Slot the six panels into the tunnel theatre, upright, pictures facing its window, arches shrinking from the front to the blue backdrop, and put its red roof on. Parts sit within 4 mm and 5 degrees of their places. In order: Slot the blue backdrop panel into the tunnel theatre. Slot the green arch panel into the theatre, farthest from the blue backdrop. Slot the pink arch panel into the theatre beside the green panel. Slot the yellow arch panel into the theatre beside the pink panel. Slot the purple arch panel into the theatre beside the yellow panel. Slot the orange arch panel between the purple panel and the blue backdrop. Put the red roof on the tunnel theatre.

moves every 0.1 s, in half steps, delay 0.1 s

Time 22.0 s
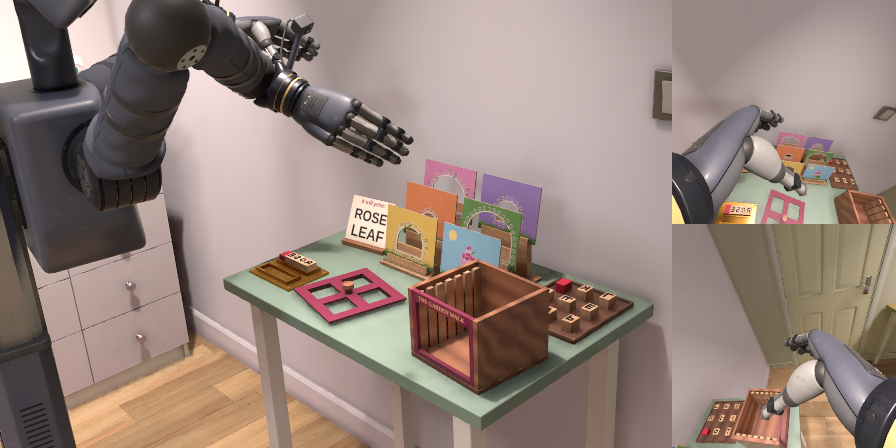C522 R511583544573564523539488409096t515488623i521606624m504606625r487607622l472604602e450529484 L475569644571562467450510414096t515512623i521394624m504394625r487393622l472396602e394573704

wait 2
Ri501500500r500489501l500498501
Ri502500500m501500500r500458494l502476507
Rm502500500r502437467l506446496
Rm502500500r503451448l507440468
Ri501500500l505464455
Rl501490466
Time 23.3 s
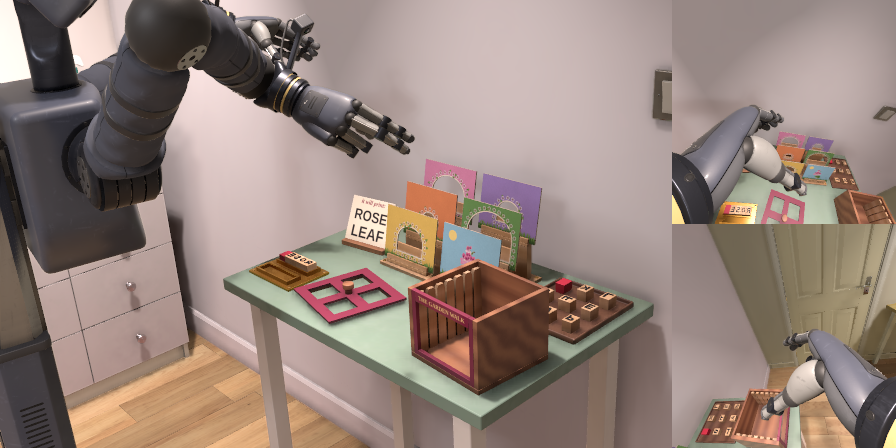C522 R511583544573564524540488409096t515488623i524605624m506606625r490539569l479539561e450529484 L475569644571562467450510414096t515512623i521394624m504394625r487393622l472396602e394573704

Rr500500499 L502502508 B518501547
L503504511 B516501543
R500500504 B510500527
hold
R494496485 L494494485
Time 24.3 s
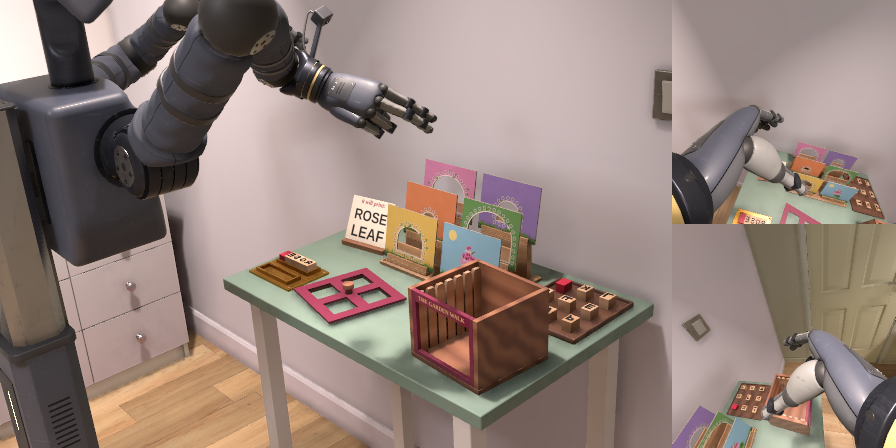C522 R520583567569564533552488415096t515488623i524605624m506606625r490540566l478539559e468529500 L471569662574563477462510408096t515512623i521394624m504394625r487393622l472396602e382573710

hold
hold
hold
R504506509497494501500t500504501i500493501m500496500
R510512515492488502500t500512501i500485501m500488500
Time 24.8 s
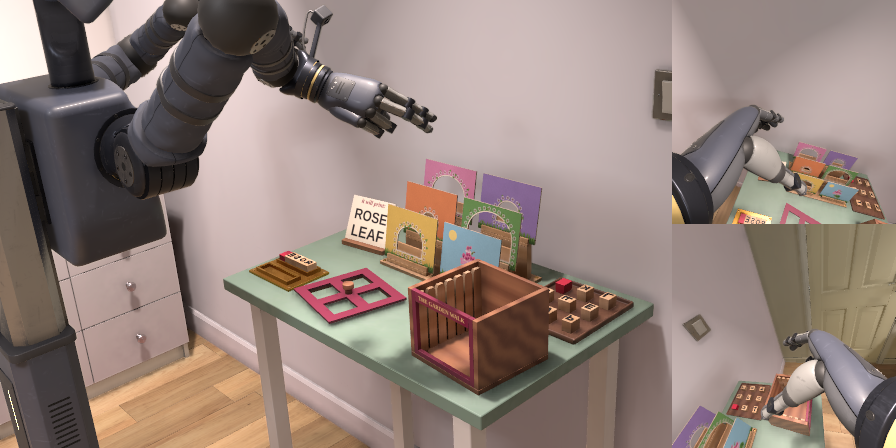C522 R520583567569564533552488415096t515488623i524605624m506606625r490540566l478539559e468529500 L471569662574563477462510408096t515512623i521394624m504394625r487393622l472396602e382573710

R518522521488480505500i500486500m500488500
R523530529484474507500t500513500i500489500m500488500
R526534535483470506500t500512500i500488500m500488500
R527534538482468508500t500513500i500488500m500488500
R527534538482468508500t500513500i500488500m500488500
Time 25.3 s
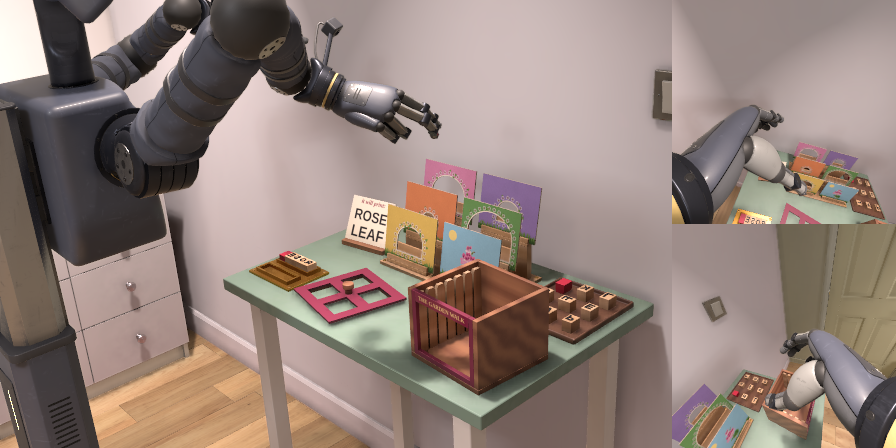C522 R524590574559571538567482428066t515505624i524585625m506589625r490540566l478539559e472531501 L471569662575563477463510408096t515512623i521394624m504394625r487393622l472396602e382573710

R526534535483468506500t500511500i500488500m500488500
R526534535483468506500t500510500i500488500m500488500
R528534536482468508500t500509500i500488500m500488500
R527534538480468507500t500510500i500494500m500488500
R527534538481468506500t500510500i500496500m500495500
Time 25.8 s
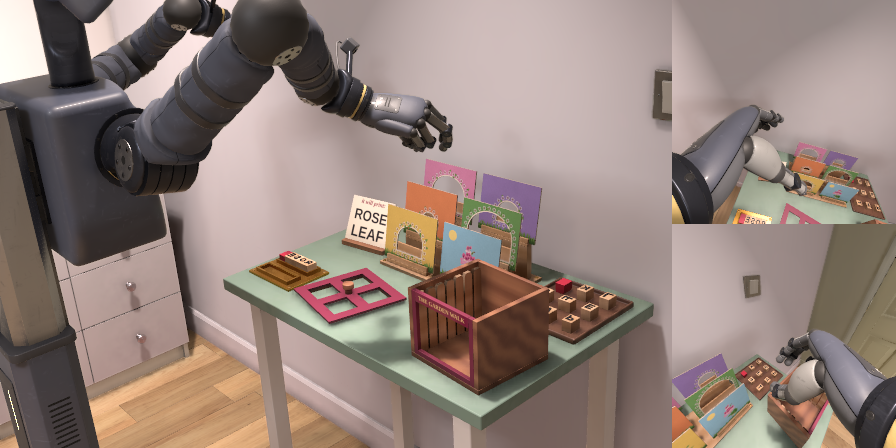C522 R531600584542582539586478455029t515523624i524565626m506569626r490540566l478539559e477534504 L471569662575563477463510408096t515512623i521394624m504394625r487393622l472396602e382573710

R526534539483468506500t500504500m500496500
R527534538483470506500t500504500
R527534538482470508500t500505499i499496499m500496499
R527534538482468508500t500502500i500499500m500499500
R524534539483468506500i500501500e524512531
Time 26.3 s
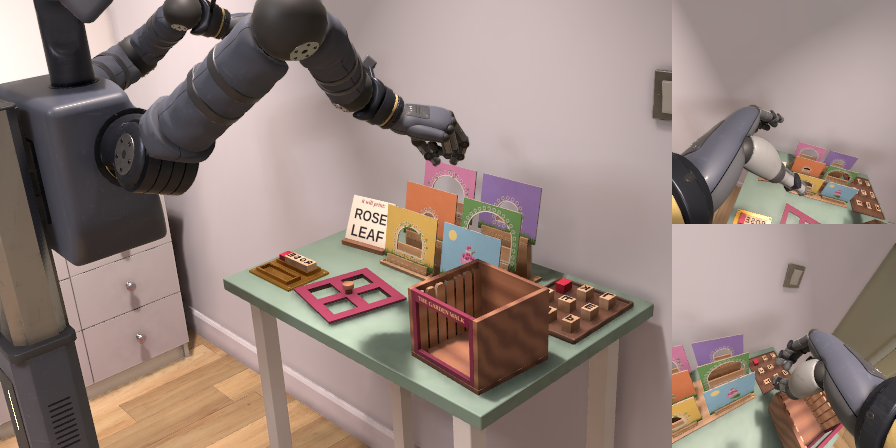C522 R538609594525591534597479485013t515533624i524560625m506561625r490540566l478539559e482534512 L471569662575563477463510408096t515512623i521394624m504394625r487393622l472396602e382573710

R524536539483468506500e530522528
R526538535482470508500i500501500e532524529
R528536536482470508500e531524535
R527536538483468506500e529524539
R524538539483468506500e528526540
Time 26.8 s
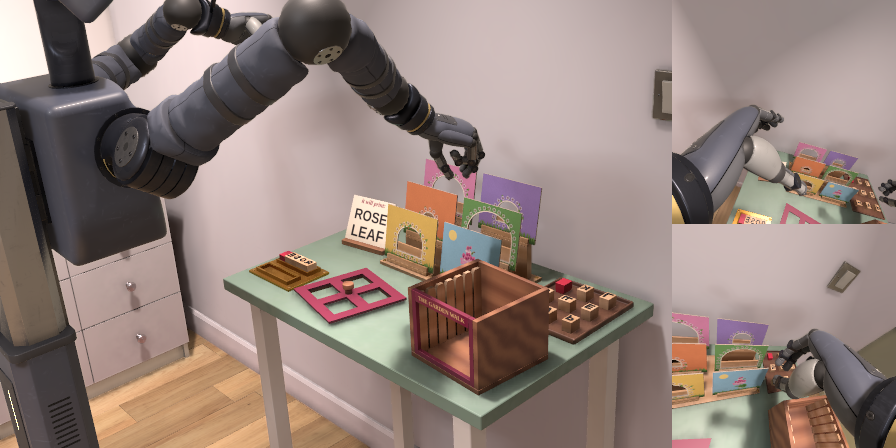C522 R545620603509597523598487517013t515533624i524561625m506561626r490540566l478539559e490538522 L471569662575563477463510408096t515512623i521394624m504394625r487393622l472396602e382573710

R523538538481468506500e530530541
R524538536480468507500e529534543
R524540536482468508500e526534548
R524542536483468506500
R519538531484470505500
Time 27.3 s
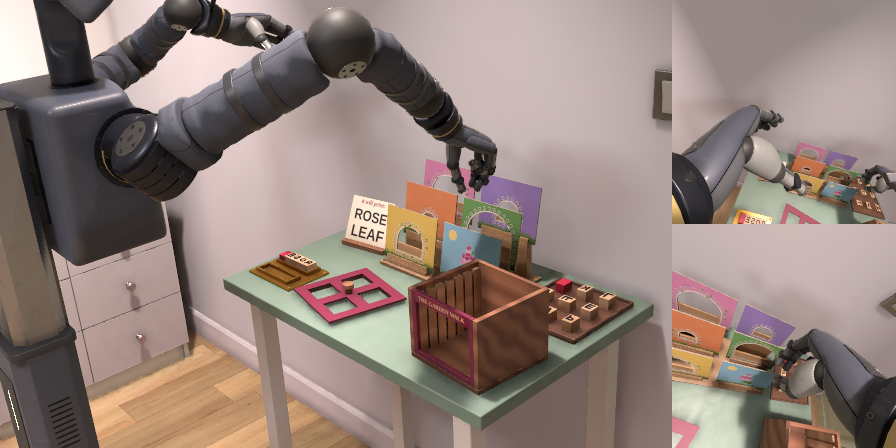C522 R551630613497600507589499546013t515533624i524561625m506561626r490540566l478539559e498546533 L471569662574563477463510408096t515512623i521394624m504394625r487393622l472396602e382573710

R514534524486476504500
R507526516491482504500
R505518507494488503500
R502508501497494501500
hold
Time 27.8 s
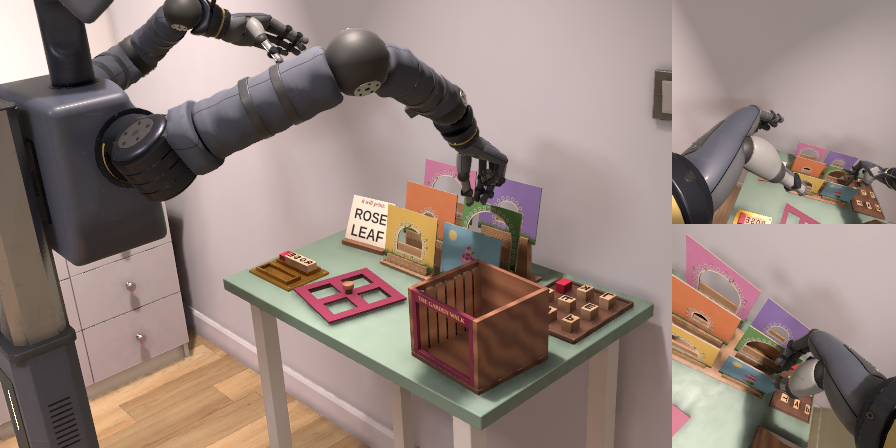C522 R554638618492600495578509562013t515533624i524561625m506561626r490540566l478539559e502555542 L471569662574563477463510408096t515512623i521394624m504394625r487393622l472396602e382573710

hold
R500500500
R501500503
R502504513
R502510522
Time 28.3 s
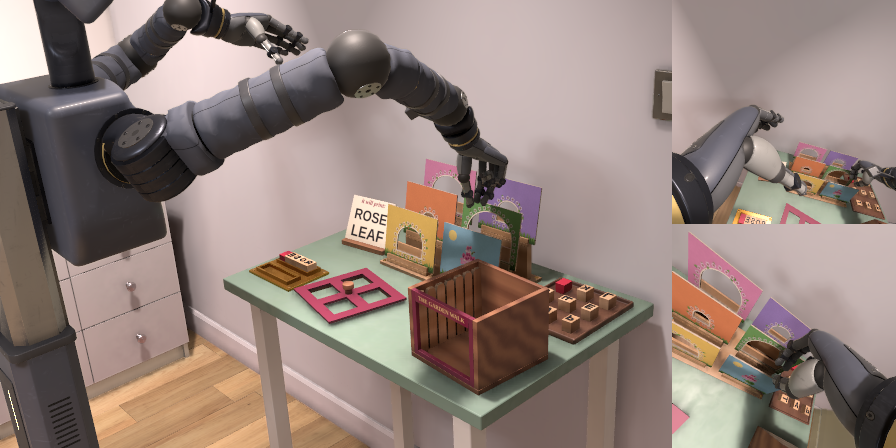C522 R555639618492600494577509563013t515533624i524561625m506561626r490540566l478539559e502555542 L471569662574563477462510408096t515512623i521394624m504394625r487393622l472396602e382573710

R498536517498498499500
R493560508
R492568498
R492560493t500505500i500496500m500495500
R494544494i500495500
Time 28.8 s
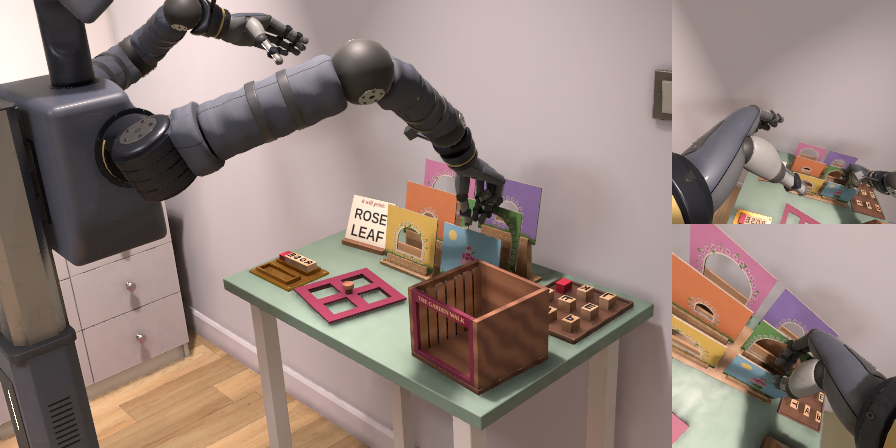C522 R554651621493600493577510563013t515533624i524561625m506561626r490540566l478539559e504559548 L471569662574563477463510408096t515512623i521394624m504394625r487393622l472396602e382573710

R495526497t500505500i500495500m500494500e499500515
R496512498t500505500i500495500m500494500e496492511
R496502498t500505500i500495500m500495500
Rt500502499i500499499m500498499
Rt501508497i499498498m500497497r500501499l501500499
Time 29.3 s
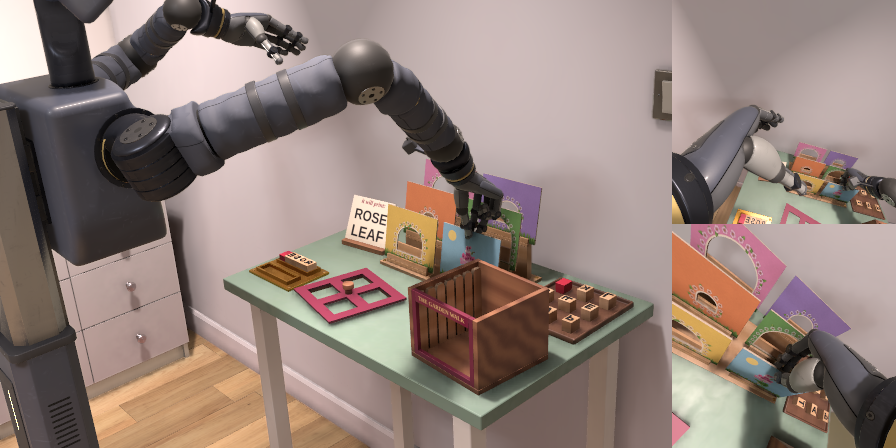C522 R553656620493600494577509563000t515538625i524554626m506553627r490540566l478539559e504560551 L471569662575562477462510408096t515512623i521394624m504394625r487393622l472396602e382573710

Rt501513495i499496498m500494496r500500497l501500497
R500498500t501514494i499494498m499493496
R501482503r500500497l501500497
R504462502t501513495m499492496r500500497
R508436490503500499500r500500497l500500498
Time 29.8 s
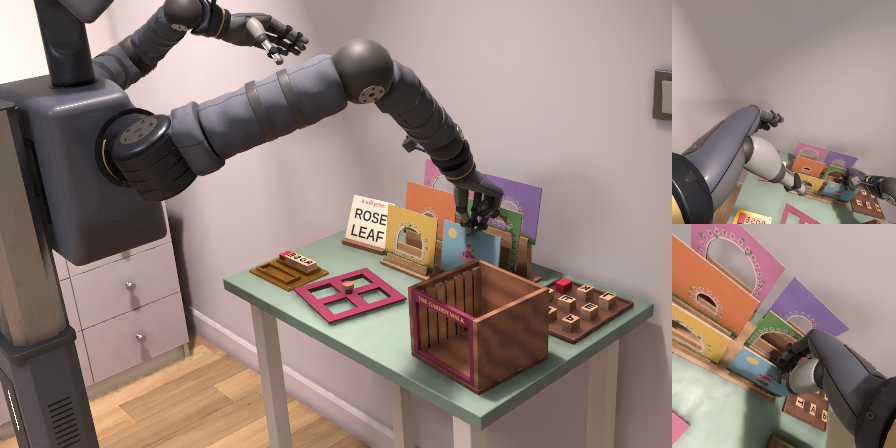C522 R553654620493600493577510563000t515540624i524553625m506553625r490540562l479539556e504559550 L471569662574563477462510408096t515512623i521394624m504394625r487393622l472396602e382573710

R510418474m500493497r500500497l500500498
R511414447505502498500
R508422422507504495500r500501497l500501498
R508432406510504494500
R506440403509506496500
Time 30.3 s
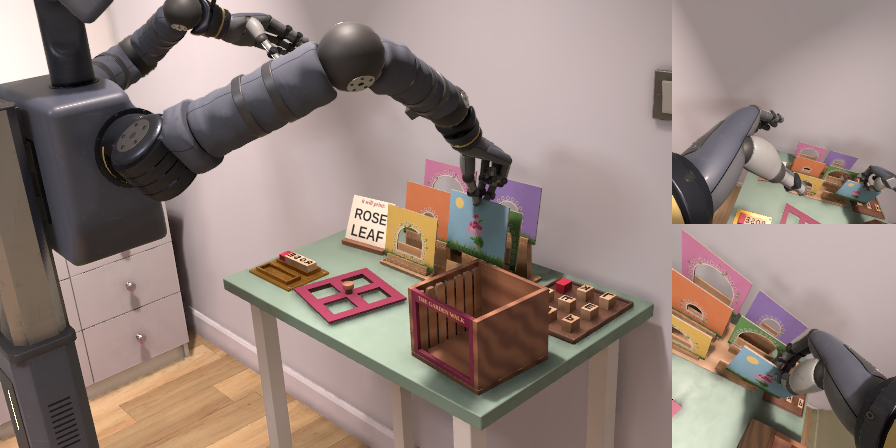C522 R555634608496600498578504562000t515540624i524553625m506553625r491540558l479540553e500551535 L471569662574562477462510408096t515512623i521394624m504394625r487393622l472396602e382573710

R506448398509506496500r499501499l500501499
R504452397512506495500
R503458395511506497500
R506464394509504496500r500501499l500501499e457562387
R505480400506504497500e459580400
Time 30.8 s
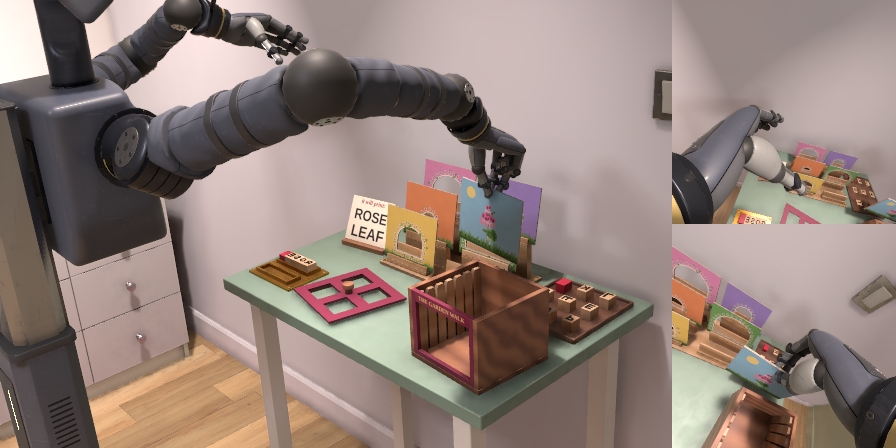C522 R556621581501600509582494558000t515540624i524553625m506553625r490541557l478541552e490554503 L471569662574562477462510408096t515512623i521394624m504394625r487393622l472396602e382574710

R504498413504502497500
R503514445
R502522471
R500514491
hold
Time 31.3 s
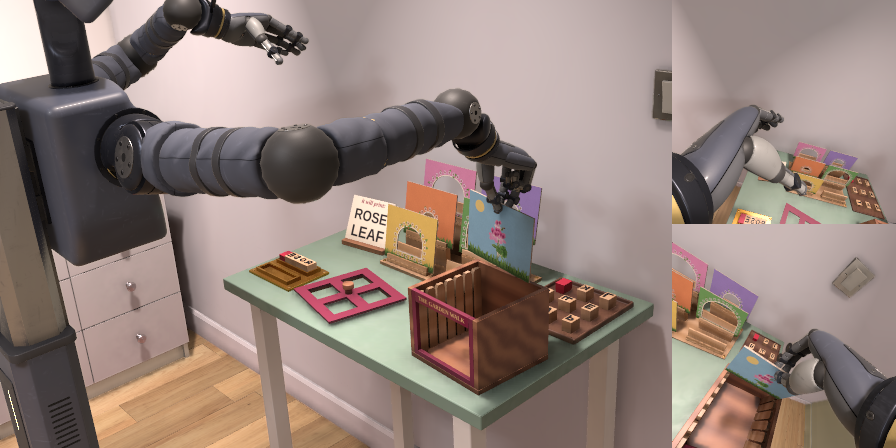C522 R557622565503599512582491557000t515540624i524553625m506553625r490542556l478542551e482572486 L471569662574563477462510408096t515512623i521394624m504394625r487393622l472396602e382573710

R500500500
hold
hold
R498508499501498498500
R496516498501496498500
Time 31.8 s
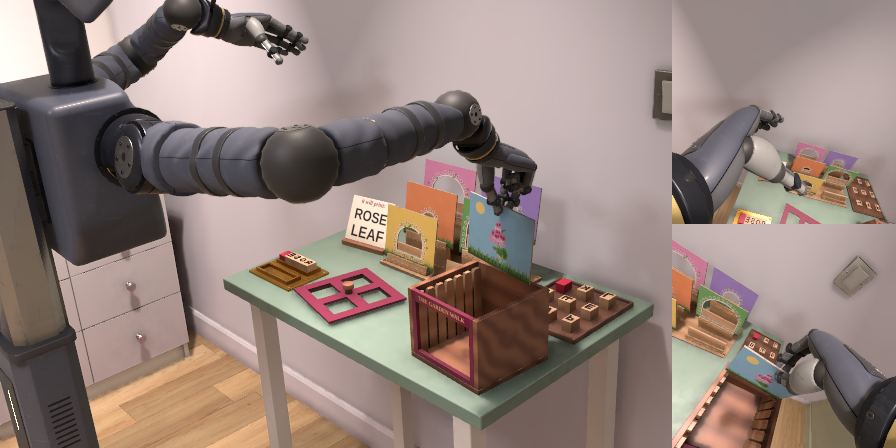C522 R557622565503599512582491557000t515540624i524553625m506553625r490542556l478542551e482572486 L471569662574563477462510408096t515512623i521394624m504394625r487393622l472396602e382573710

R497518496
R503514495
R507510492
R508506490
R503512495
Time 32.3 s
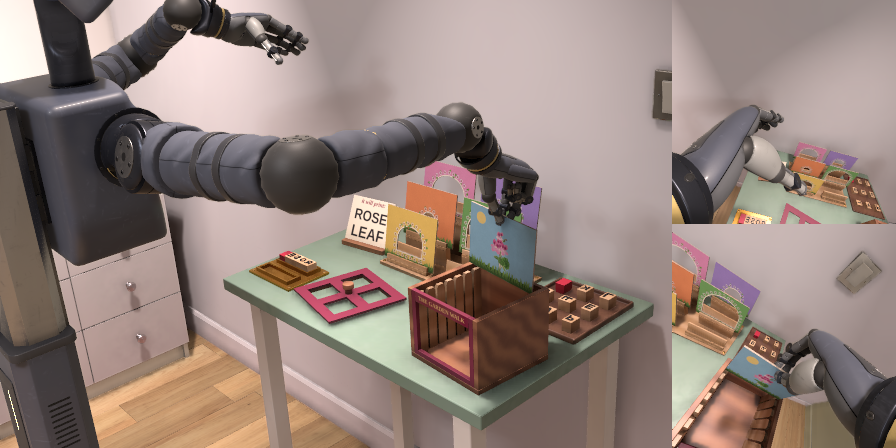C522 R558626563503599512581490558000t515540624i524553625m506553625r490542556l478542551e482575485 L471569662574563477462510408096t515512623i521394624m504394625r487393622l472396602e382573710

R497524501499500497500
R492544510492500493500
R490560515491500488500t502513495r500501499
R489574512498500483500
R490580506508500477500
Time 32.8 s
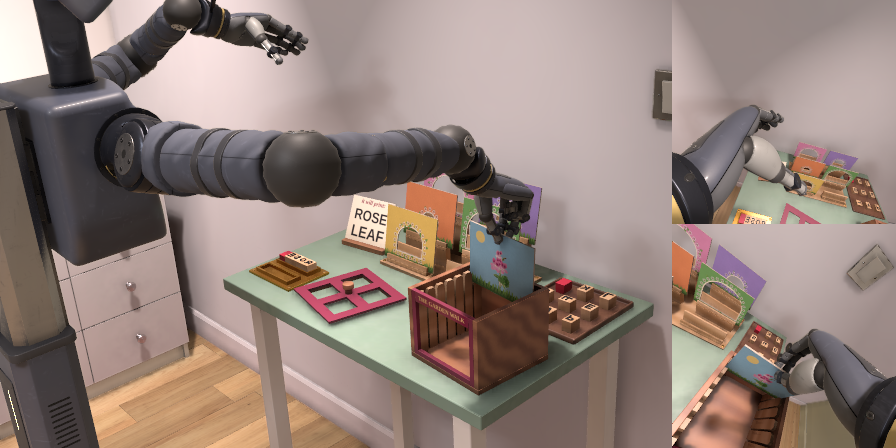C522 R557637565509599508580488558000t515540624i524553625m506553625r490543556l478542551e483574486 L471569662575562477463510408096t515512623i521394624m504394625r487393622l472396602e382573710

R494576499517500473500
R494568494520500472500e464612471
R493552496519500474500e450632475
R495536497517500477500e445624484
R498522499510500485500t502512496i498493497m499492495
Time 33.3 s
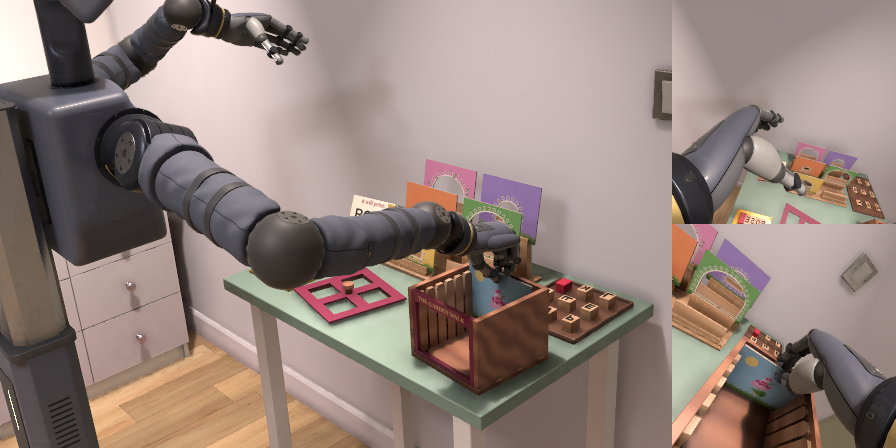C522 R556654565531592522575462554000t516541624i524554625m507554626r490543555l478542551e475598480 L471569662574563477462510408096t515512623i521394624m504394625r487393622l472396602e382573710

R498514499505500491500
R500506500
hold
hold
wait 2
Re497506501
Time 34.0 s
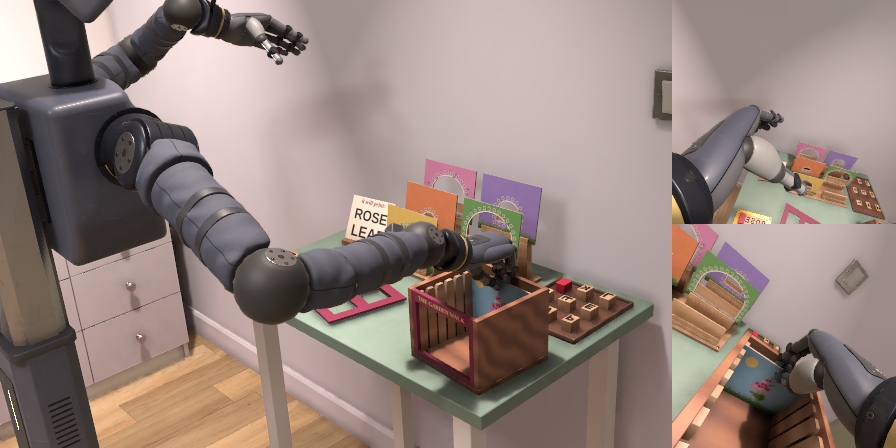C522 R556657565536590525572456553000t516540624i524554625m506554625r490543555l478542551e470609480 L471569662574563477462510408096t515512623i521394624m504394625r487393622l472396602e382573710

Re492522502
Re485538506
Re482544508
Rt501507498i499496499m500495498e484536507
R498498499t500501500i500499500m500499500
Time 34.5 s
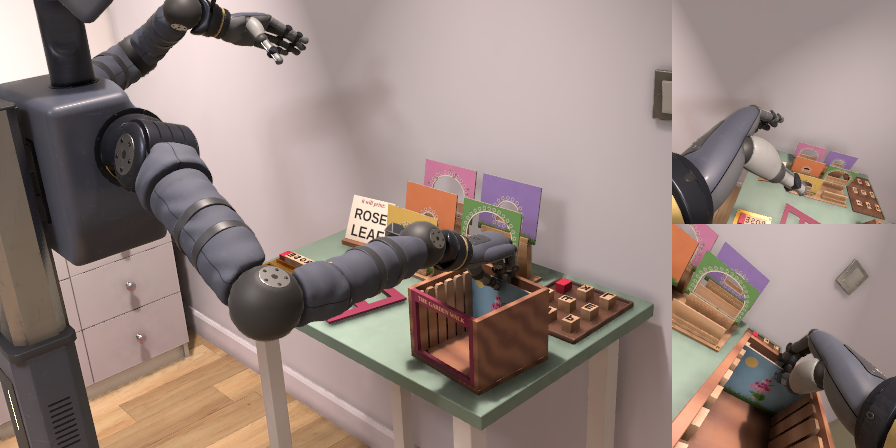C522 R556657565536590525572456553000t516540624i524554625m506554625r490543555l478542551e467615481 L471569662575562477462510408096t515512623i521394624m504394625r487393622l472396602e382573710

R496494498t500499500i500501500m500501500
R496484498t500498500i500502500m500502500
R498468499t500496500i500503499m500503499
R499446502499500502500t500495500i500504499m500505499r500499501l500499501
R501440510498500504500t500496500r500499502
